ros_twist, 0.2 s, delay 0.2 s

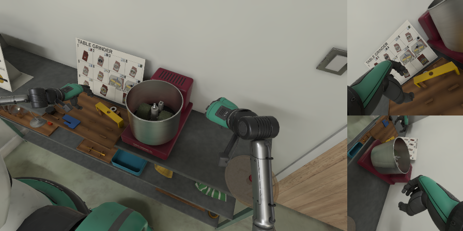R 474 -329 359, 53 -21 -82, 37 93 -1, 26, tips 15 26 124, 21 67 125, 4 67 125, -13 68 122, -27 70 109. L 494 272 172, 29 1 -96, -95 10 -29, 59, tips 15 -10 124, 23 -84 125, 6 -84 126, -10 -40 66, -22 -39 60. Base. Camera 68 -275 833, 60 16 -78, 34 -94 8

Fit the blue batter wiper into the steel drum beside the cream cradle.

right_twist: {linear: {x: 0.000, y: 0.000, z: 0.000}, angular: {x: 0.00, y: 0.00, z: 0.00}}
right_gripper: {position: 0.026}
right_thumb: {thumb_x: 0.000, thumb_y: 0.000, thumb_z: 0.000}
right_index: {index_x: 0.000, index_y: 0.000, index_z: 0.000}
right_middle: {middle_x: 0.000, middle_y: 0.000, middle_z: 0.000}
right_ring: {ring_x: 0.000, ring_y: 0.000, ring_z: 0.000}
right_little: {little_x: 0.000, little_y: 0.000, little_z: 0.000}
left_twist: {linear: {x: -0.073, y: 0.161, z: -0.156}, angular: {x: -0.03, y: 0.41, z: -0.01}}
left_gripper: {position: 0.059}
left_thumb: {thumb_x: 0.000, thumb_y: 0.000, thumb_z: 0.000}
left_index: {index_x: 0.000, index_y: 0.000, index_z: 0.000}
left_middle: {middle_x: 0.000, middle_y: 0.000, middle_z: 0.000}
left_ring: {ring_x: 0.000, ring_y: 0.000, ring_z: 0.000}
left_little: {little_x: 0.000, little_y: 0.000, little_z: 0.000}
cmd_vel: {linear: {x: 0.000, y: 0.000}, angular: {z: 0.00}}
